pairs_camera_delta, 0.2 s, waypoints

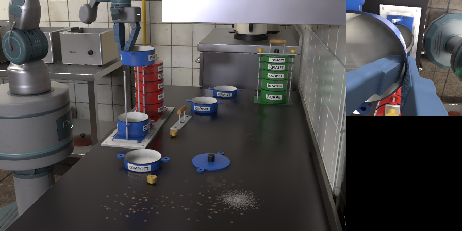R -160 -199 1303, 1 95 31, -91 -13 41, 3. Base. Camera 505, 0 -95 -32

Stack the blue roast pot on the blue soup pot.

position x=-19 y=-2 z=+22 rotation rx=+0.0 ry=+0.5 rz=+0.2 grip=-3 | base forward=+0 left=+0 turn_left=+0.0
